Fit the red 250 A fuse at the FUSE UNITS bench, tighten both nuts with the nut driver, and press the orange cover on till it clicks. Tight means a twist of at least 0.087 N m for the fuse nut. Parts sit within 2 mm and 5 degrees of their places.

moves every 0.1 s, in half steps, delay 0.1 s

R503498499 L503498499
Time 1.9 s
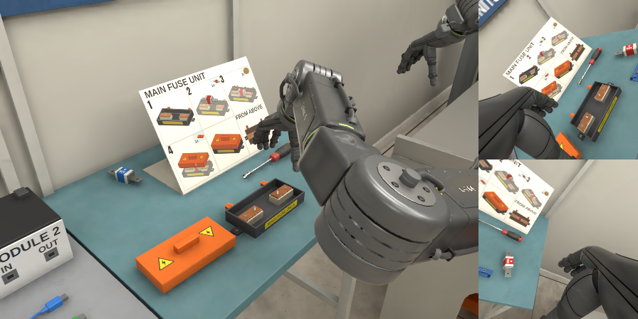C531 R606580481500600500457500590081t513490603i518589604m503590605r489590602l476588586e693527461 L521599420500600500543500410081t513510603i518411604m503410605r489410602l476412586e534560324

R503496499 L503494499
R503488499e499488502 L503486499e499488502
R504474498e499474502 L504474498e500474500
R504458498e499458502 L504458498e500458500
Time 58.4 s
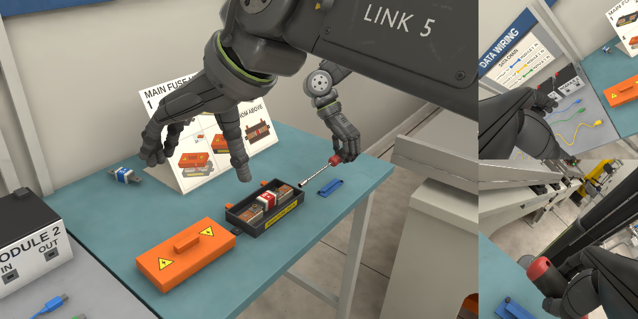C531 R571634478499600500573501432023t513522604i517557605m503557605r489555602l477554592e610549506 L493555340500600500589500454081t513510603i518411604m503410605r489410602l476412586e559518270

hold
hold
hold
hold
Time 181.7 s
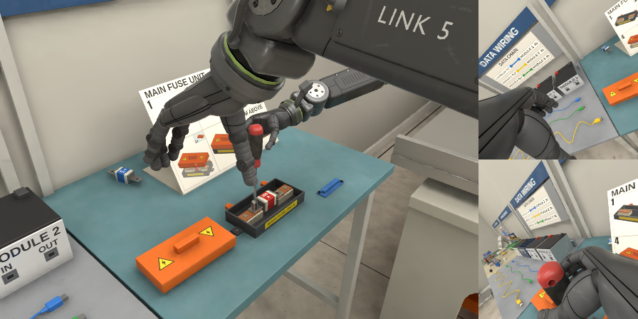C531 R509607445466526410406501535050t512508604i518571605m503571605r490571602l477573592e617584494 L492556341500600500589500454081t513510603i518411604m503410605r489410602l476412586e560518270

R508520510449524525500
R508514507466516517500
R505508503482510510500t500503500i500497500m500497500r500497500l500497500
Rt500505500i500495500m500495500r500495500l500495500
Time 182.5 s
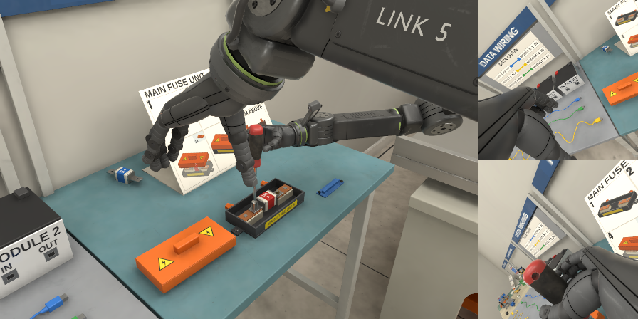C531 R509609447454500411411500546037t513514604i517564605m503564605r490564602l477565592e624603478 L492556341500600500589500454081t513510603i518411604m503410605r489410602l476412586e559518270

Rt500504500i500495500m500495500r500495500l500495500
Rt500504500i500495500m500494500r500495500l500495500
Rt500504500i500495500m500494500r500495500l500495500
Rt500504500i500495500m500494500r500495500l500495500
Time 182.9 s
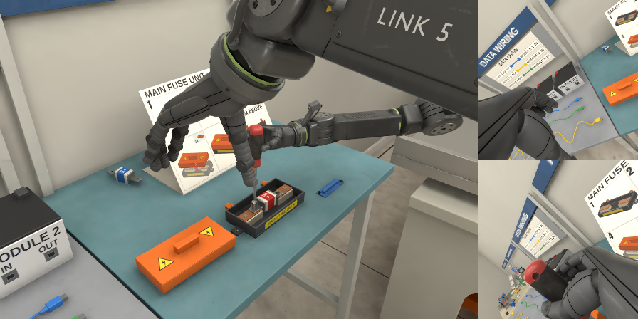C531 R509609447454500411411500546027t513518605i517558605m503557606r490557602l477559592e624603478 L492556340500600500589500454081t513510603i518411604m503410605r489410602l476412586e559518270

Rt500499500m500497500r500495500l500495500
Rt501512497i500494498m500497498r500495500l500495500
Rt502525492i500490496m500495497r500497499
Rt504535487i499486495m501493497r500496498
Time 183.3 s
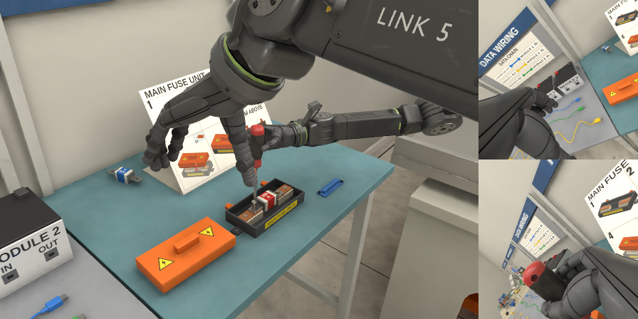C531 R509609447454500411411499546023t513519604i518554605m503555605r490554603l477554592e624603478 L492556340500600500589500454081t513510603i518411604m503410605r489410602l476412586e559518270

Rt504532487r500495498l500497499
Rt503532487i499485495m501492497r500496499
Rm500491497
Rr501495498
Rl501497500
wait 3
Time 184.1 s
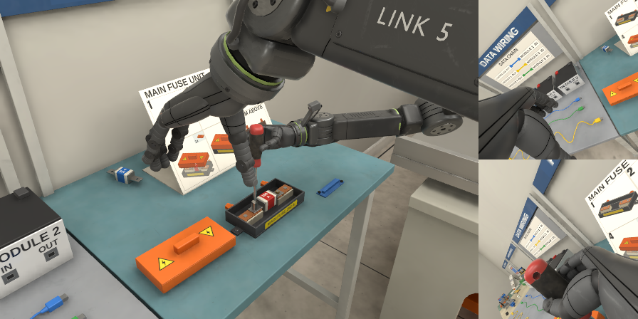C531 R509609447454500411411499546021t513521604i517555605m503555605r490554602l477555592e624603478 L492556340500600500589500454081t513510603i518411604m503410605r489410602l476412586e559518270

hold
R503500499
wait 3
R503498499e500510484
Re501522463
Re502532447
R503498499498500499500e498536438
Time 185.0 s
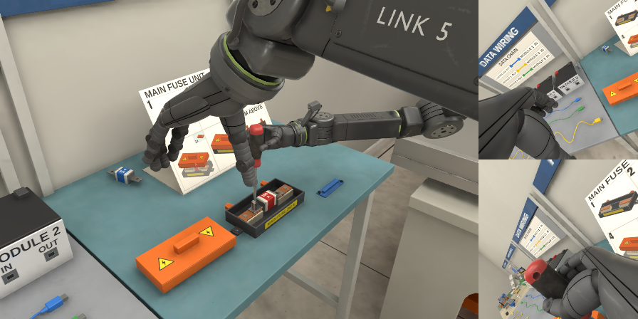C531 R509608447454500411411499546021t513521604i517555605m503555605r490554602l477555592e624606473 L492556341500600500589500454081t513510603i518411604m503410605r489410602l476412586e559518270

R504492500e495530446
R504472500e497512477
R501452505506500494500e498486527
R494440517522498487500e491450581
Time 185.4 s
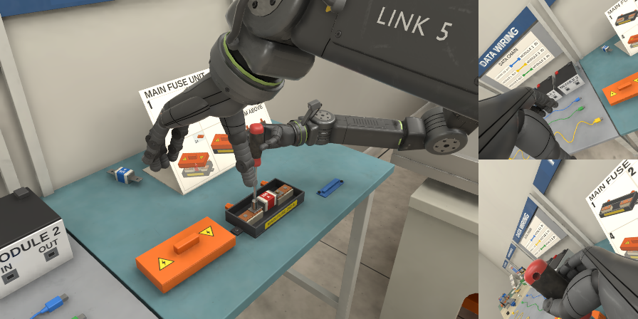C531 R509606446455500411411500545021t513521604i517555605m503555605r490554602l477554592e624609468 L492556340500600500589500454081t513510603i518411604m503410605r489410602l476412586e559518270

R488438532537498481500
R482444541548498478500
R480454544555498475500
R480462544558500474500t500530487i501483494r500497499l500498499
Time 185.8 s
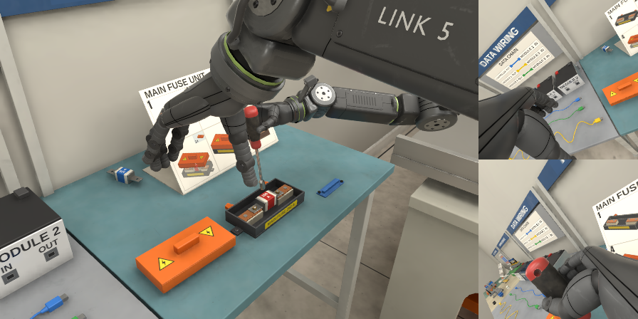C531 R506597451457525413410499544021t514522604i517555605m503554605r490553602l477553592e619596485 L492556341500600500589500454081t513510603i518411604m503410605r489410602l476412586e559518270

R481470542559500472500
R480484541559500472500
R480504541557498471500
R478532540557498471500
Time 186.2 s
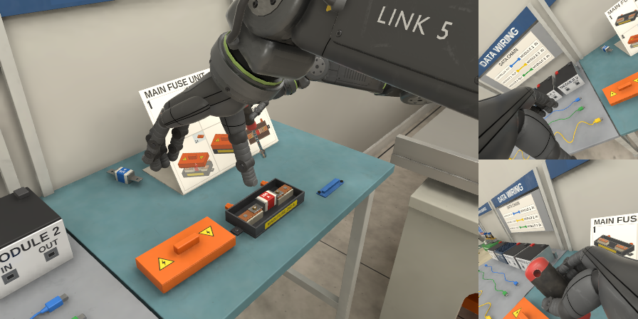C531 R503594459465560428410499543021t514521604i519555605m503554605r489554602l477553591e611585492 L492556340500600500589500454081t513510603i518411604m503410605r489410602l476412586e559518270

R479560539556498473500
R481586535552498476500
R484604530548498478500
R485616528546498479500
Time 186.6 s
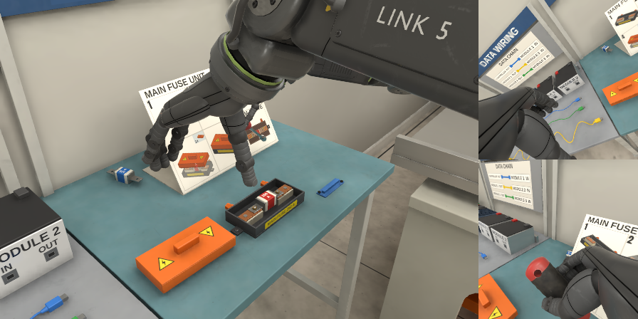C531 R499607467477584451409500542021t514522604i519555605m503554605r489554602l477553591e603582490 L492556341500600500589500454081t513510603i518411604m503410605r489410602l476412586e560518270

R484620526546498479500
R485622524545500480500t499530488i498484495r501496499l502498500
R485622524545500480500
R485620524545498480500
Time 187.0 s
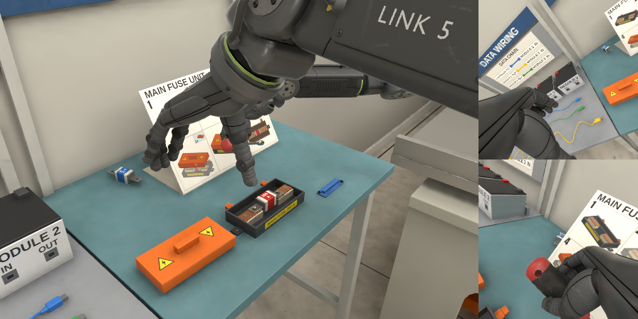C531 R496628472489596475409501541021t514522604i518555605m503554605r490554602l477553591e596585484 L492556340500600500589500454081t513510603i518411604m503410605r489410602l476412586e560518270

R488614521539498482500e448510447
R493598515529498487500e456510452
R497580510519500493500e468510457
R501564503511500497500e478512463
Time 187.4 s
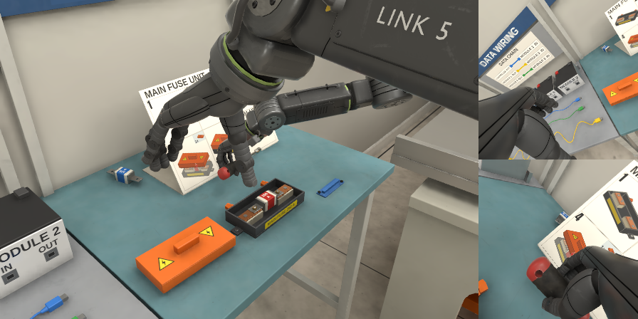C531 R494647477500600496409501540020t514522604i518555605m503554605r490554602l478553592e589587476 L492556340500600500589500454081t513510603i518411604m503410605r489410602l476412586e560518270

R503554499505500499500
R504548498t499527489i499487495r500494498l500498499
R503540499
R504524500
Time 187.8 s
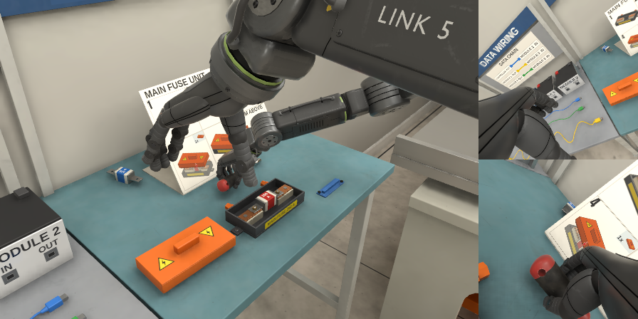C531 R494657477501600500408501540017t513524604i517553605m503553605r490553602l478552591e586589471 L492556340500600500589500454081t513510603i518411604m503410605r489410602l476412586e560518270

hold
R504502500
hold
hold
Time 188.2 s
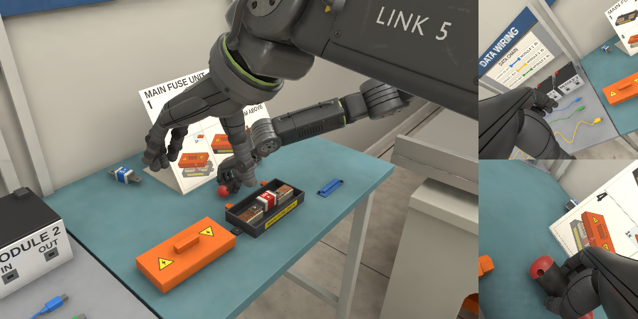C531 R494659477501600499408501540016t513524603i517553605m503552605r489552602l478553591e586589470 L492556340500600500589500454081t513510603i518411604m503410605r489410602l476412586e560518270

Rt499523491i500488496m500495498r501497499l500499500
Rt499510497i500495498m500498499r500499500
Rt500499500i500501500m500501500r500501500l500501500
Rt500499500i500501500
Rt500499500i500502500m500502500r500502500l500502500
Rt500499500i500503500m500503500r500503500l500503500
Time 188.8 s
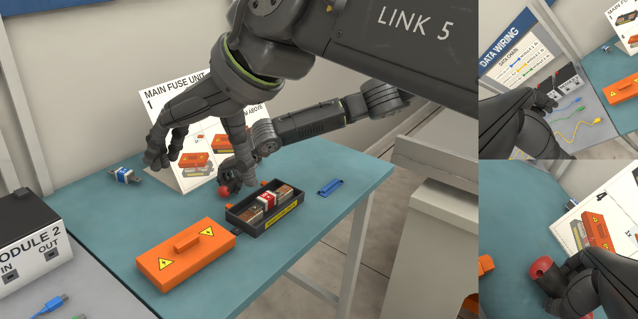C531 R494659477501600499409501540020t513521604i517554604m503553605r489553602l478554591e586589470 L492556340500600500589500454081t513510603i518411604m503410605r489410602l476412586e559518270

Rt500497500i500505501m500506501r500505500l500505500
Rt499490500i500513501m500513500r500510500l500511500
Rt499485500i501519500m500514500r500511501l500512501
Rt500490501i501519500m500516500r500511500l499512500
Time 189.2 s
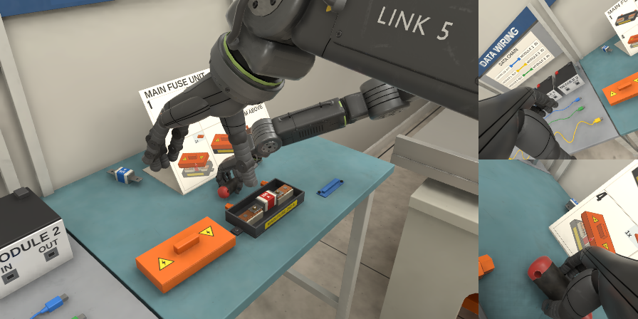C531 R494659477501600499409501540034t513515604i517561605m503562605r489561602l478562591e586589470 L492556340500600500589500454081t513510603i518411604m503410605r489410602l476412586e559518270

Rt500496500i501515499m500506500r500507500
hold
Rt500501500i500497500m500500501l500501500
Ri500492501
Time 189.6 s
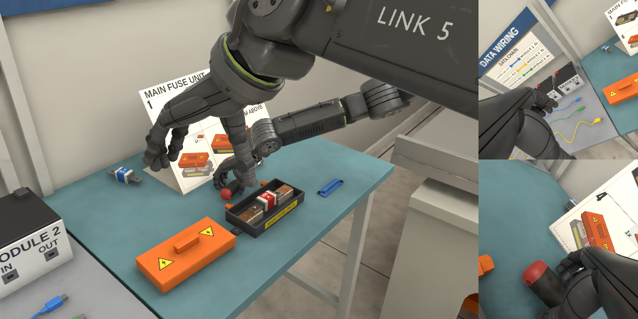C531 R494659477501600499409501540053t512509604i518579604m503570604r489570602l477571591e586589470 L492556340500600500589500454081t513510603i518411604m503410605r489410602l476412586e559518270

Ri500492501
hold
hold
R503482499m501500501
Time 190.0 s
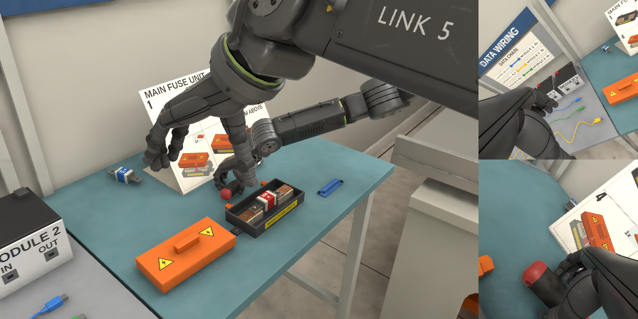C531 R494659477501600499409501540049t512509604i518570605m503570605r489570602l477572591e586589470 L492556340500600500589500454081t513510603i518411604m503410605r489410602l476412586e559518270

R504460500
R502434501m500499500
R504418500
R524408496500498500500
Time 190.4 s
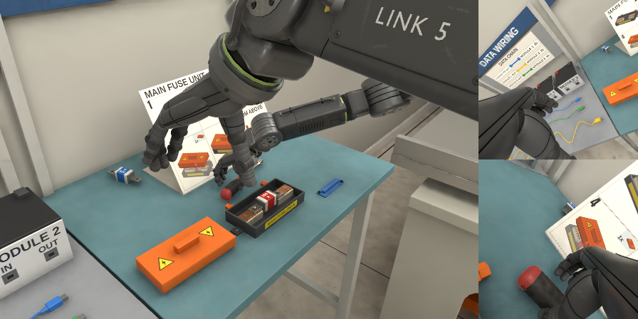C531 R494652477501600499409501540049t512509604i518570605m504570606r489570602l477572591e588587475 L492556340500600500589500454081t513510603i518411604m503410605r489410602l476412586e560518270

R549402488500494500500e549480565
R577406481500492500500
R597410475500488500500
R610416473498488499500
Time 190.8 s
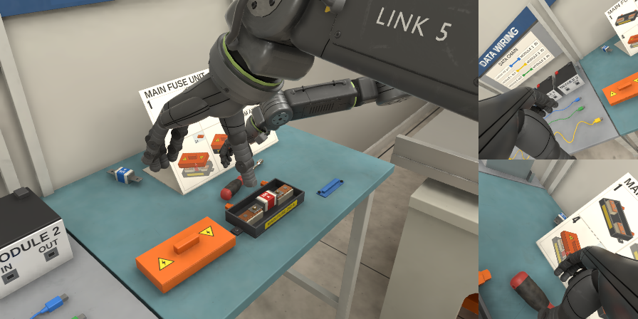C531 R502635474500600500407500538048t512509604i518570605m503570605r489570602l477572592e599585487 L492556340500600500589500454081t513510603i518411604m503410605r489410602l476412586e560518270

R613418472498488499500
R614418471499488497500
R612418470499488497500e573462549
R612418470499486497500e568440553
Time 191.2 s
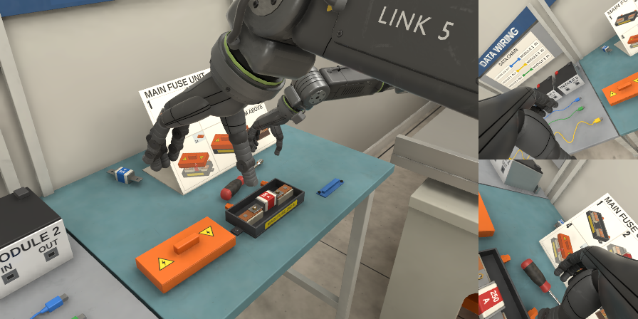C531 R521621469499600500405499531048t512509604i518570605m503570605r489570602l477572592e614580496 L492556340500600500589500454081t513510603i518411604m503410605r489410602l476412586e559518270

R613420472499486497500e566418557
R617426480499486497500e577414551
R624436489497484498500
R625462513497480498500
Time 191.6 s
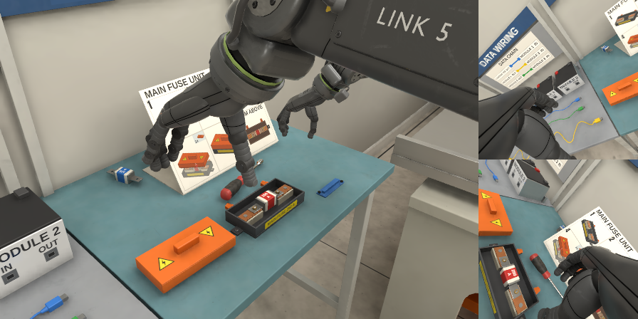C531 R540607465499600501403499523048t512509604i518570605m503570605r489570602l477572592e628567505 L492556340500600500589500454081t513510603i518411604m503410605r489410602l476412586e559518270

R624494538498478499500
R612528563499476497500
R595552579499478497500
R580566588498478499500
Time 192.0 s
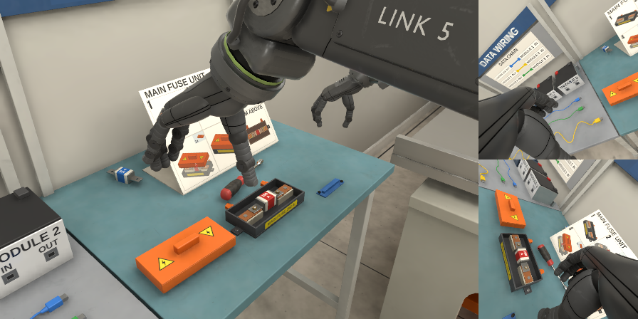C531 R561607472500600500401500510048t512509604i518570605m503570605r489570602l477572592e652554506 L493556341500600500589500454081t513510603i518411604m503410605r489410602l476412586e559518270

R570570589500480500500
R557562579500484500500
R546548563502488501500
R530530539
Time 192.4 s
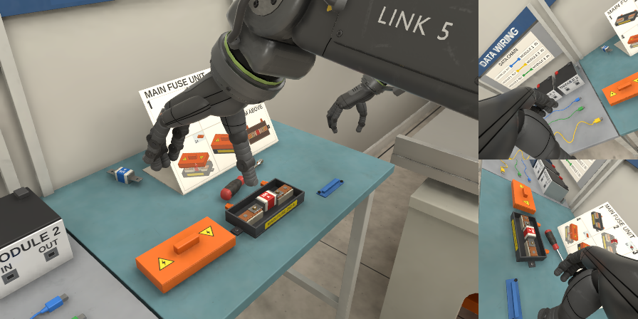C531 R572619486500600500400500498048t512509604i518570605m503570605r489570602l477572592e663545503 L492556341500600500589500454081t513510603i518411604m503410605r489410602l476412586e559518270

R516514517500496500500
R507504504500498500500
hold
hold
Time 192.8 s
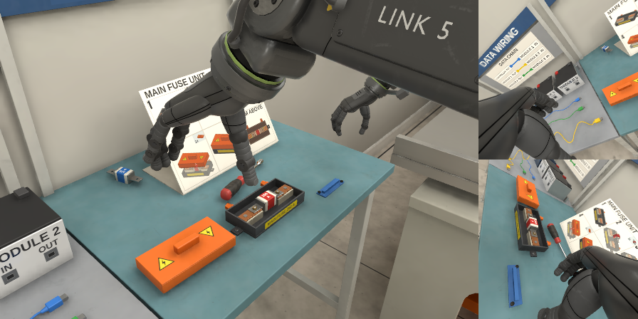C531 R575622490500600500400500496048t512509604i518570605m503570605r489570602l477572592e664544503 L492556341500600500589500454081t513510603i518411604m503410605r489410602l476412586e559518270

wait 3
R501500498
R500500496
hold
hold
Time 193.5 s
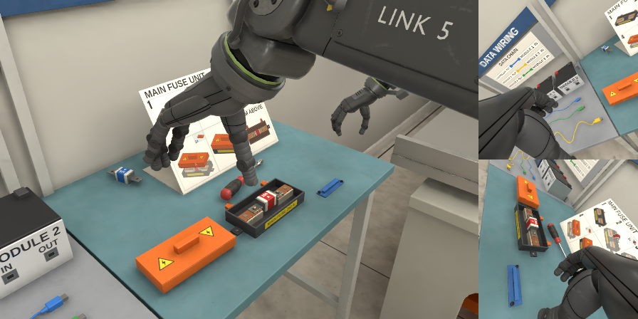C531 R574622490500600500400500496048t512509604i518570605m503570605r489570602l477572592e664545503 L492556341500600500589500454081t513510603i518411604m503410605r489410602l476412586e559518270

hold
hold
L500502500
L493508500505498499500
L482522503514496497500e482532499
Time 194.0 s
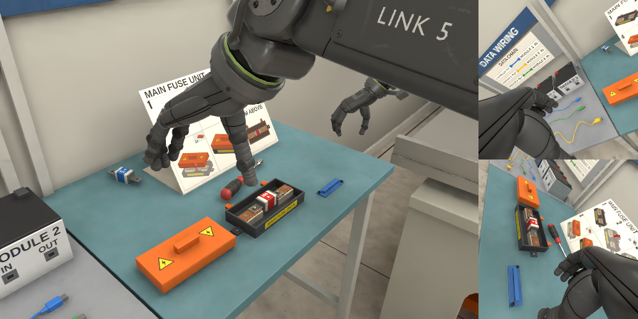C531 R574622490500600500400500496048t512509604i518570605m503570605r489570602l477572592e664545503 L492556341500600501589500454081t513510603i518411604m503410605r489410602l476412586e559518270

L470538510521494492500e473552495
L459556522528492489500e455574501
L450574540532492486500e444584508
L447592564534494483500e426594521
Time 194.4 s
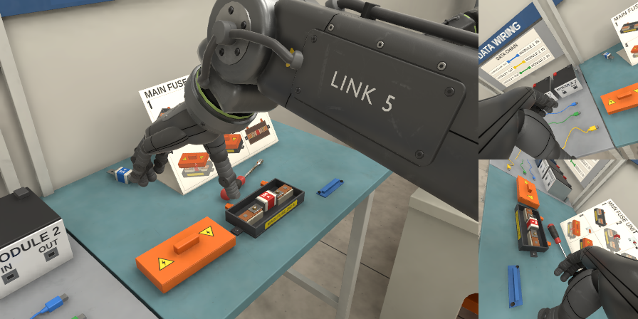C531 R574622490500600500400500496048t512509604i518570605m503570605r489570602l477572592e663545503 L485565345507598516591501458081t513510603i518411604m503410605r489410602l476412586e552530270

L448606593532500482500e414600541
Re500500500 L454616622526504483500e402594562
R502500501 L466620648518510485500e394578583
L480616668508516491500e389560606
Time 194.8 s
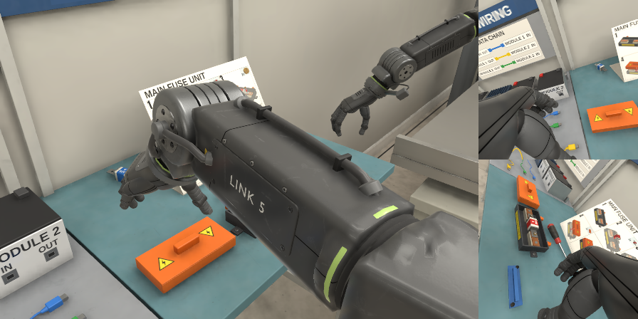C531 R574622490500600500400500496048t512509604i518570605m503570605r489570602l477572592e664545503 L477584364518593532590498456081t513510603i518411604m503410605r489410602l476412586e536546280

L494608676498522496500e390536623
L503598673491524504500e399510633
L507584658483528513500e409488642
L505570634478528522500e426468638
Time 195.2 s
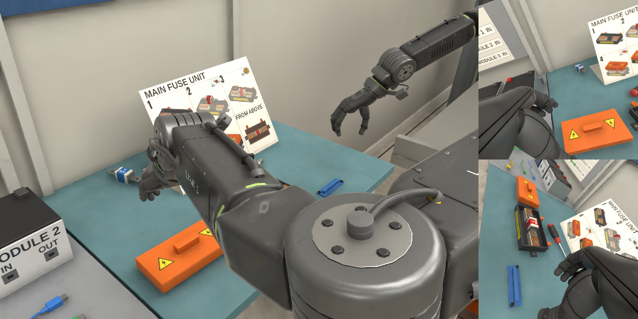C531 R574622490500600500400500496048t512509604i518570605m503570605r489570602l477572592e664545503 L476603394523594525582495444081t513510603i518411604m503410605r489410602l476412586e518550302

L499554609474526527500e443454629
L490538583474524531500e458450615
L484522558477520530500e473452598
L481512540479516527500e483454581
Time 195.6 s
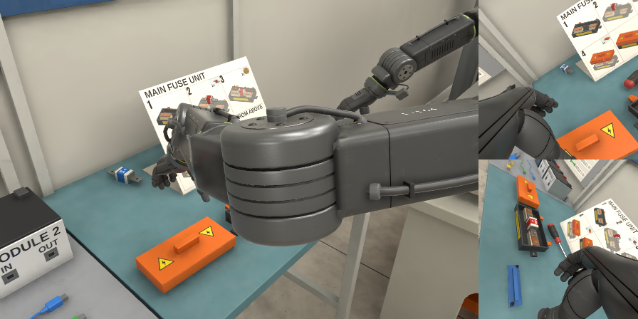C531 R574622490500600500400500496048t512509604i518570605m503570605r489570602l477572592e664545503 L474611410511599508574498432081t513510603i518411604m503410605r489410602l476412586e509542322

L481504524484512523500e490460562
L487500513490508517500e495476539
Le499488518
L498498499
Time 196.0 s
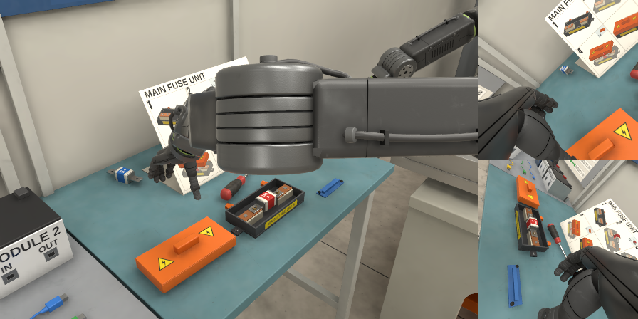C531 R574622490500600500400500496048t512509604i518570605m503570605r489570602l477572592e664544503 L471612414500600500570500428081t513510603i518411604m503410605r489410602l476412586e508537330

hold
hold
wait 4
L505498496
hold
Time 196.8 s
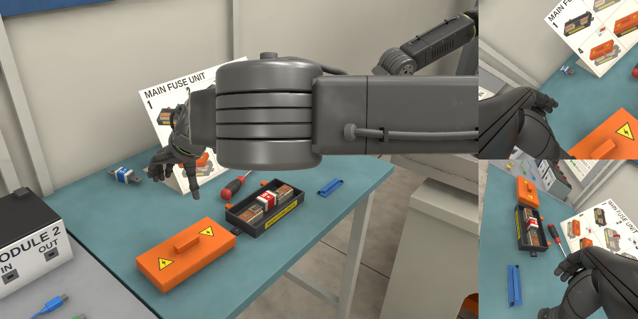C531 R574622490500600500400500496048t512509604i518570605m503570605r489570602l477572592e664544503 L471612413500600500570500428081t513510603i518411604m503410605r489410602l476412586e508537330

hold
hold
hold
L501516498t500495501i500505501m500506500r500506500l500504502
L501538498t500489501i500511501m500511500r500511500l500508504
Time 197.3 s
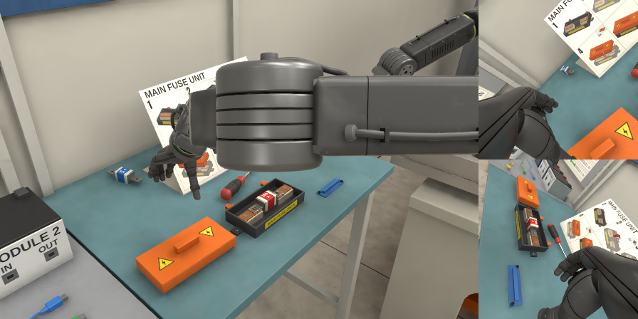C531 R574622490500600500400500496048t512509604i518570605m503570605r489570602l477572592e664544503 L471612413500600500570500428081t513510603i518411604m503411605r489410602l476412586e508537330

L501566498t500489501i500513501m500512500r500512500l500508504
L502588497t500488500i500511500m500512500r500512500l500506503
L502600497500500500500t500489500i500511500m500512500r500512500l501508502e500558528
L502600497t500488500i500511500m500512500r500512500l501510502
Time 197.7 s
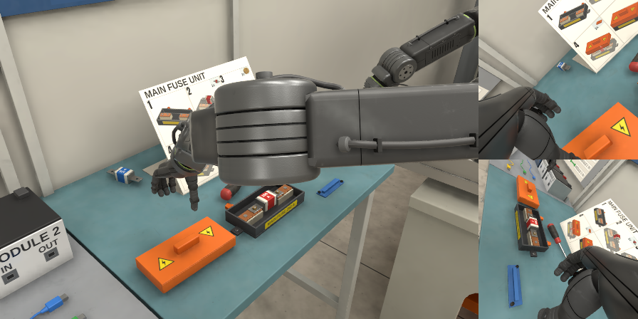C531 R574622490500600500400500496048t512509604i518570605m503570605r489570602l477572592e664544503 L471624413500600500570500428058t513496605i518426606m503425605r490425602l476421590e508546333

L502584497t500498500i500500499m500501500r500505500l500508501
L502564497t500493500i500502500m500501500r500505500l500507500
L502536497t500497500i500504500m500504500r500504500l500503500
Li500505500m500505500l500504500
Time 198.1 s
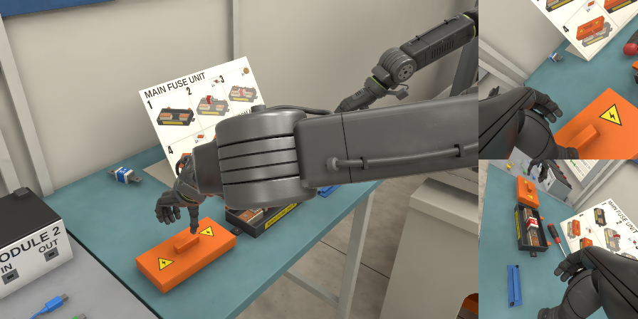C531 R574622490500600500400500496048t512509604i518570605m503570605r489570602l477572592e664545503 L471638413500600500570500428044t513488605i518432605m503431605r490434602l477433592e508553336

Lt500501500i500501500m500502500
L501500498t500494499i500503499m500501499
Lt500498500i500502500m500502500
Lt500497500m500502500
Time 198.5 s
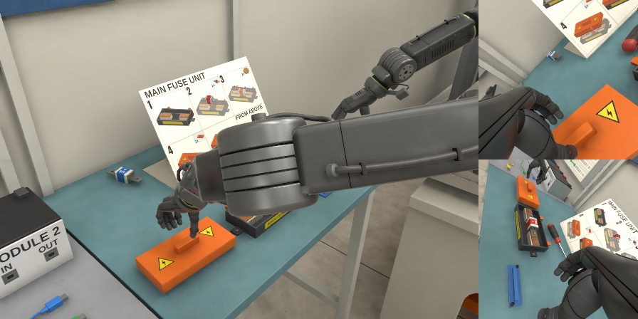C531 R574622490500600500400500496048t512509604i518570605m503570605r489570602l477572592e664545503 L471639413500600500570500428035t513484604i518437605m503436605r490437602l477435592e508554337

L501504498t500501500
L501516498
L503530499
L503540499
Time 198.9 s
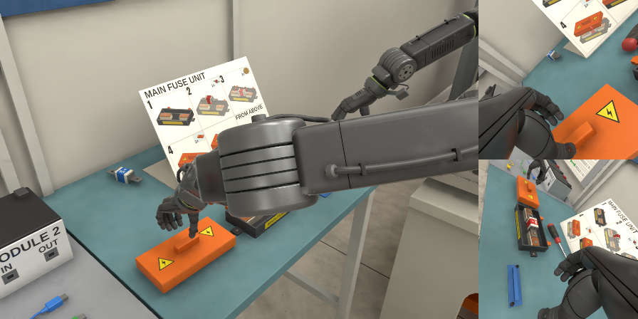C531 R574622490500600500400500496048t512509604i518570605m503570605r489570602l477572592e664545503 L471641413500600500570500428034t513484604i518438605m503437605r490437602l477435592e509556337

L501544498
L501540498
L502528497
L502516497
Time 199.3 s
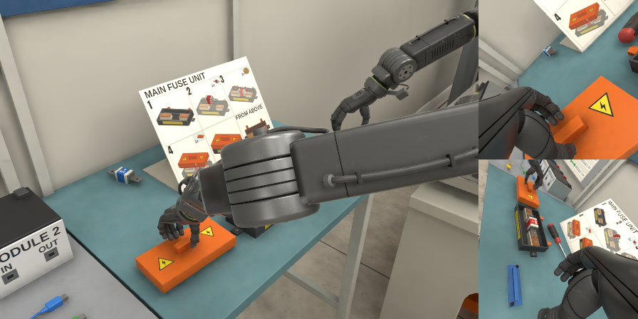C531 R574622490500600500400500496048t512509604i518570605m503570605r489570602l477572592e664545503 L471648413500600500570500428034t513484604i518438605m503437605r490437602l477435592e510561340

hold
hold
Lt500495500i500505500m500505500r500505500l500504500
hold
